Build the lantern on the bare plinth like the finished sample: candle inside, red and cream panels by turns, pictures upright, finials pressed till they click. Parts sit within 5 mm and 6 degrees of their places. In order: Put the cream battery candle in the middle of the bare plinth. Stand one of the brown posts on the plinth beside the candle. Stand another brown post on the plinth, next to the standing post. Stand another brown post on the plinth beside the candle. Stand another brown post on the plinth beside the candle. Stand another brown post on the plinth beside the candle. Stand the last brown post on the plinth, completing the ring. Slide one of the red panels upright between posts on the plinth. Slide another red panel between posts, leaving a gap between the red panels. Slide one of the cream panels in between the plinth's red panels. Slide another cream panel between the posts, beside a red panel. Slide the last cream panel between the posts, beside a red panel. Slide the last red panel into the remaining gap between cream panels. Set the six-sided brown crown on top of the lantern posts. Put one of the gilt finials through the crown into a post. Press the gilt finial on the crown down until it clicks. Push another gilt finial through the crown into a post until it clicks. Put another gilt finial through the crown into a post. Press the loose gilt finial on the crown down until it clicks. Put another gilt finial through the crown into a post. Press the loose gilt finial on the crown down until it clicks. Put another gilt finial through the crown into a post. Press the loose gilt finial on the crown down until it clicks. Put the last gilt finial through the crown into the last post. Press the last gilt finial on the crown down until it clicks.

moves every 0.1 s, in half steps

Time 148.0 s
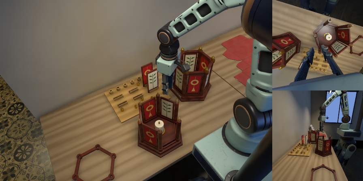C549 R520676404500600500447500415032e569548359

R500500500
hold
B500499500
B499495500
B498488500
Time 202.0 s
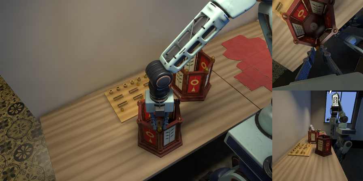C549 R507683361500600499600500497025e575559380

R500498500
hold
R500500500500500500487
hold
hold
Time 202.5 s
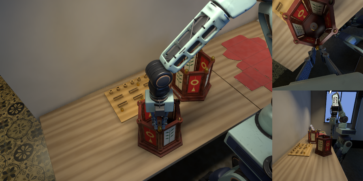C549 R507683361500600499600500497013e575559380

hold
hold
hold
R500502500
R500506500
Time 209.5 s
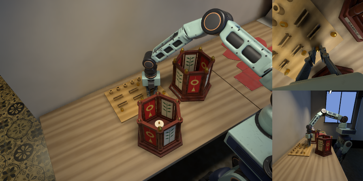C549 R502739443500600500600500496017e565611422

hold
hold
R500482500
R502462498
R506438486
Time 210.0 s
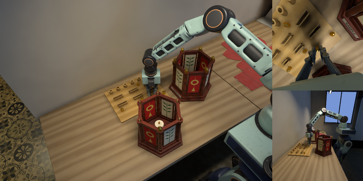C549 R502733443500600500600500496016e566608421

R510420474
R514408466
R516404462
R516404460
R514404460
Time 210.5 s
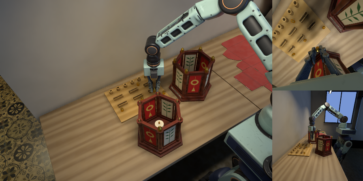C549 R506708433499600501600501496016e574587415

R516404460
R516404458
R518408454
R518414446
R524430434
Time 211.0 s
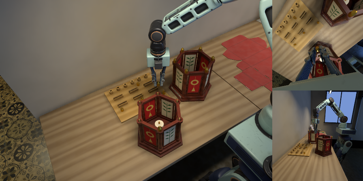C549 R511683420499600501600501496016e584569403

R530448420e532452450
R534470408e528456450
R536490404e520462450
R536502402e516468448
R536506402
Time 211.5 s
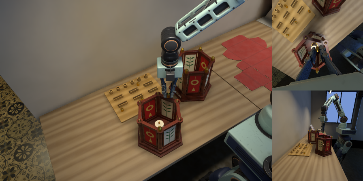C549 R520678395500600501600501496016e591557388

R536506404
R536508404498500498500
R532508416
R524510434
R514518460
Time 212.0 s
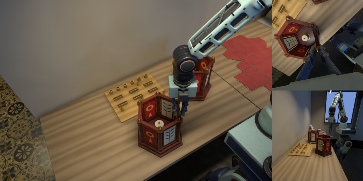C549 R528680374500600500600500496016e594551374

R506522486
R500516498
R500506500
hold
hold
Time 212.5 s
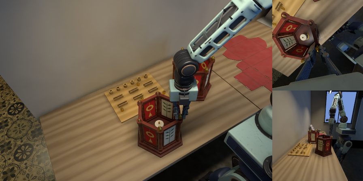C549 R529683372500600500600500496016e592552376

hold
R502504502
R502508502
R500510502
R500510500
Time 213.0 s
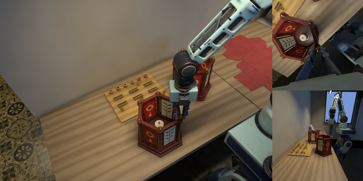C549 R529685372500600500600500496016e591552377

R500510500
R500510500
R500510500
R500510500
R500510500
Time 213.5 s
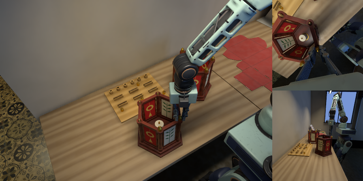C549 R529687372500600500600500496016e589553378

R500512500
R500516500
R502518500
R502516500
hold
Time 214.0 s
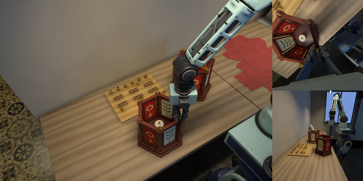C549 R529689372500600500600500496017e588554379

R500500500500500500500
hold
hold
hold
hold
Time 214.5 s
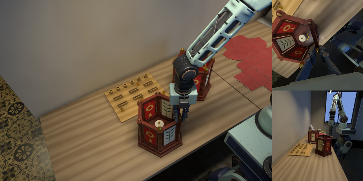C549 R529689372500600500600500496016e588554379

hold
R500500500500500498511
hold
R500502500
hold
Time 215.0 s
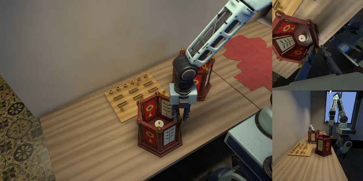C549 R529689372500600500600500496027e588554379

hold
R500502500
hold
R500500500
hold
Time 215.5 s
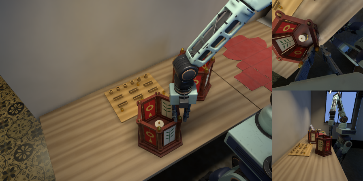C549 R529689372501600500600499496027e588554379

R500496500
R500490500500500500509
R500478500
R500466500
R498458502500498500500
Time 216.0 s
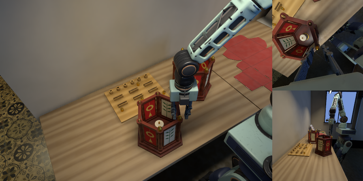C549 R529683372500600500600500496036e592552376

R494458510
R482470530500494500500
R468488552500488500500
R456498572500484498500
R448500586500482500500
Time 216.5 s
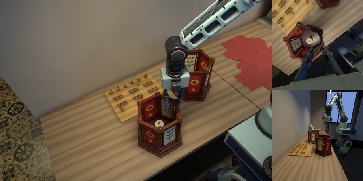C549 R523677383501600500600499504036e592553381

R446502592500480500500
R444502594502480500500
R444504594502480502500
R444508592502480502500
R446520590502480502500
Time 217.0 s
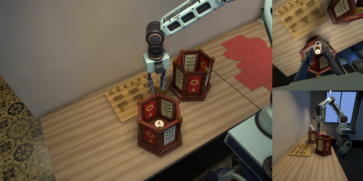C549 R506679411501600500597499525036e584566399

R448536586502480502500
R454558576502484502500
R460576564502488502500
R466586554502488502500
R468592550502488502500
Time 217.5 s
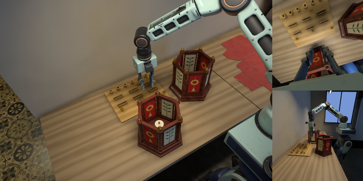C549 R496698429501600499592499538036e573585412

R470594546502490502500
R470596544502490502500
R472592544502492504500
R474584538502492504500
R482566528502494502500
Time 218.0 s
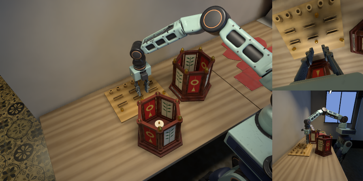C549 R489723441501600500589499546036e563607419

R488546514
R494526506502498502500
hold
hold
hold
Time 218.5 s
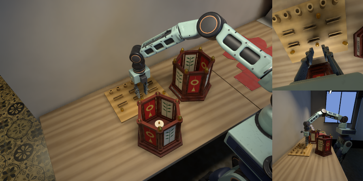C549 R488727442501600500588499547036e560613419

R500512500
R500528500
R500540498
R500544498
R500538500
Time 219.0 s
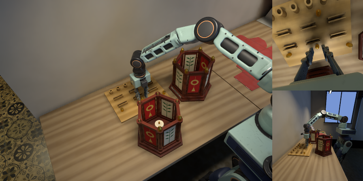C549 R488736442501600500588499547036e559618419

R500528502
R500514500
hold
hold
R500500500500500500464
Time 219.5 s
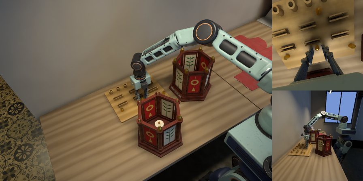C549 R488739442500600500588499547036e558620419

hold
hold
hold
hold
hold
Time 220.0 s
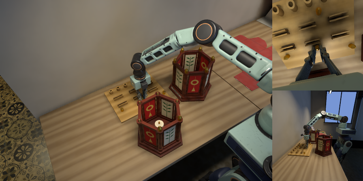C549 R488739442500600500588499547017e558620419

hold
hold
R500482500e512490504
R500460498
R502438484
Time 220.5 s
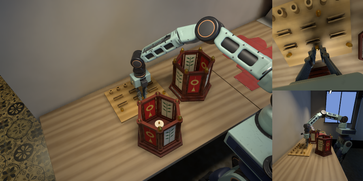C549 R488733441500600501588500547017e560618420

R500424464
R500414454
R500410452
R498408448
R500410448
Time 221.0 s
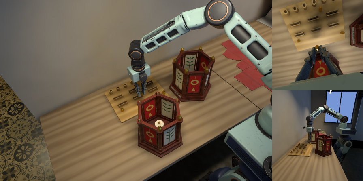C549 R488711430500600501588500547017e564598415

R500408448
R500408448
R498412444
R498416438
R498430426
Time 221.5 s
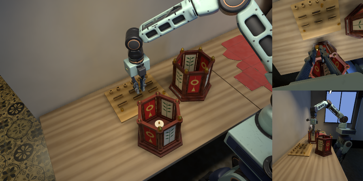C549 R487687415500600501588500547017e568581406

R498446416e506464468
R498466404
R496484398
R496496394
R496502398
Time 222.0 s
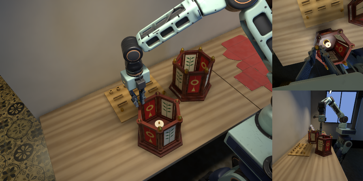C549 R487678389500600501588500547017e567573396

R498506410
R498510426
R498516456
R500522484
R500516498
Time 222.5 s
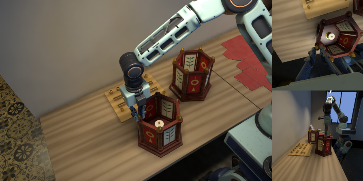C549 R486682372500600500588500547017e563572391

R500506500
hold
hold
hold
R500504502
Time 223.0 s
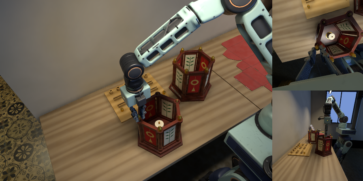C549 R486683372500600500588500547017e563572391

R500508500
R502510500
R502510500
R500510500
R500510500
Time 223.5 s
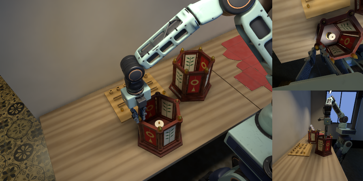C549 R486685372500600500588500547017e562573391

R500510500
R500508500
R500510500
R500510500
R500510500
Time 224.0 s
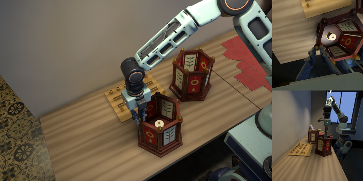C549 R486688372500600500588500547017e561574392

R500512500
R500516500
R500518500
R502518500
hold
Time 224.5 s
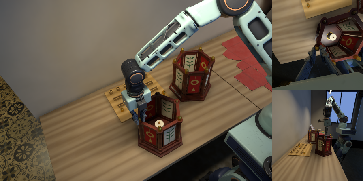C549 R486688372500600501588500547018e560575391

hold
hold
R498502500500500500500
hold
hold
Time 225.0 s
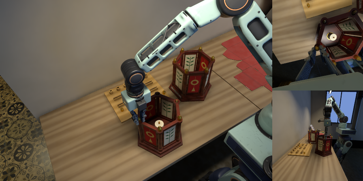C549 R486689372499600501588500547017e561575391

hold
R500500500
hold
hold
hold
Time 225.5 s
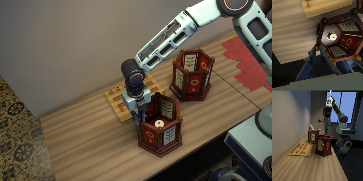C549 R486689372499600501588500547017e561575391

hold
R500500500500500500510
R500500500500500500508
hold
hold
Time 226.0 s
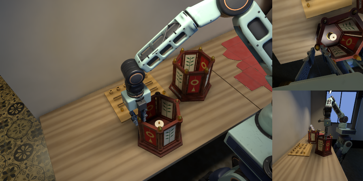C549 R486689372499600501588500547025e561575391

R500504500
R502510502
R502510502498500498500
hold
R502502500
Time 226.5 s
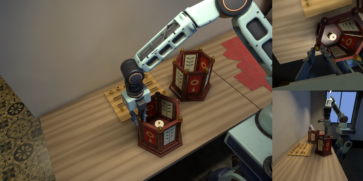C549 R486689372500600500588500547025e560575392

R502498500
R500488500
R500476500
R500472500
R500472500
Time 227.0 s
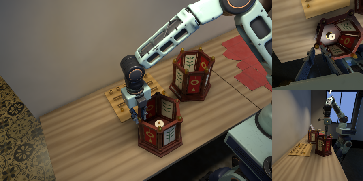C549 R487684372500600500588500547025e562573391

R500478500
hold
hold
R498500500500500500487
hold
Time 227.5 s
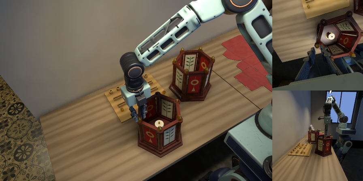C549 R486682372500600500588500547024e563572391

hold
hold
hold
hold
R500504500
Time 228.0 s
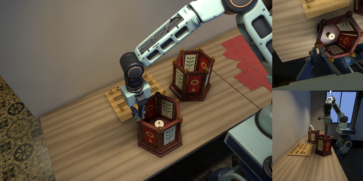C549 R486682372500600500588500547012e563572391

R500508500
R500510500
R500510500
R500512500
R500512500
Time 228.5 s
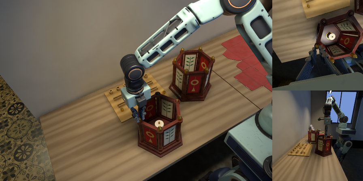C549 R486684372500600500588500547013e562573391

R500516500
R500518500
R502520500
R500500500
hold
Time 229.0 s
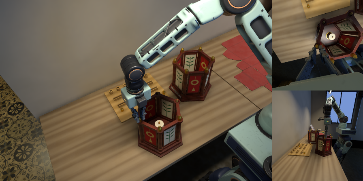C549 R486685372500600500588500547013e562573391

hold
hold
hold
hold
R502502500500500500514
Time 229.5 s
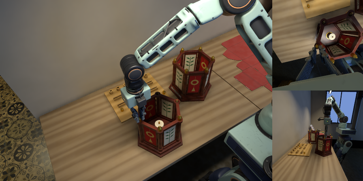C549 R486685372500600500588500547013e562573391

hold
hold
hold
hold
hold
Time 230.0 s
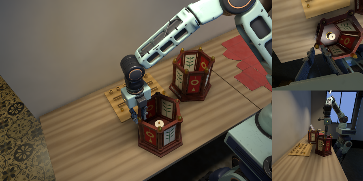C549 R487685372500600500588500547027e562573391

hold
hold
R500498500
hold
R500494500
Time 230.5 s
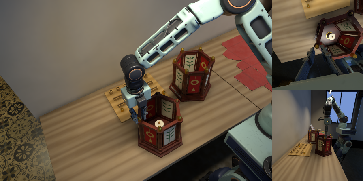C549 R487685372500600500588500547027e562573391

R500490500
R500484500500500500509
R500474500
R502468508
R510474522500502500500
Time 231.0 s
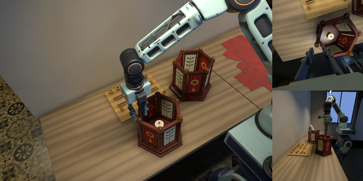C549 R487678374500600500588500547036e565571390

R520488544500504500500
R530500568500504500500
R536504586500506500500
R540504594500506500500
R542506598500506498500
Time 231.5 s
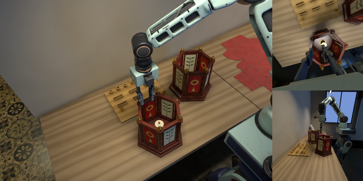C549 R495678392499600500590500543036e574568396

R542506598500506498500
R542510596500506500500
R542516594502506500500
R540528592502506500500
R536544588500506500500
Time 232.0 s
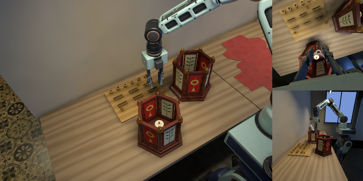C549 R506682418500600500593500538036e583571404

R532560580500504500500
R528572570502504500500
R526580562502504500500
R524584558502504500500
R524586558502504500500
